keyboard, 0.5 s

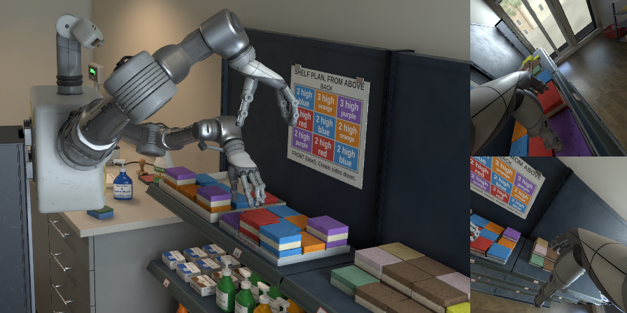R 75 317 1583, 0 100 0, 95 0 30, 104, tips 9 -10 133, 25 112 135, 7 113 135, -11 113 131. L 39 629 1942, 9 99 -14, -48 16 86, 104, tips 9 12 132, 25 -115 134, 7 -115 134, -12 -115 130. Base. Camera 733, 1 25 97, 100 -3 0

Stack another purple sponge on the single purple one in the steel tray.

L> a54 r2 w95 i4 j2
